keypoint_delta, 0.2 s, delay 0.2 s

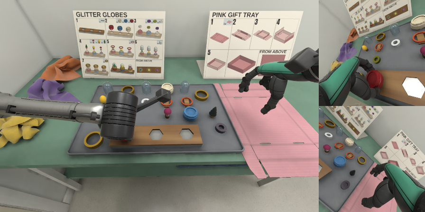R 270 264 274, 1 100 0, -19 0 98, 73, tips 15 3 124, 24 91 126, 7 91 125, -10 40 66, -21 39 60. L -111 359 226, 0 100 1, 59 1 -81, 48, tips 15 -15 124, 24 -78 126, 6 -78 125, -10 -42 56, -22 -42 51. Base. Head 0 35. Camera 417, 0 74 68, 100 0 0

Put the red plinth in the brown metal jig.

R500500500499500504501499495t500500500i500500500m500500500r500500499l500500499 L500510500491499512508499489t501481497i499510499m500510498r500500501l500500500 B500500500 E499500
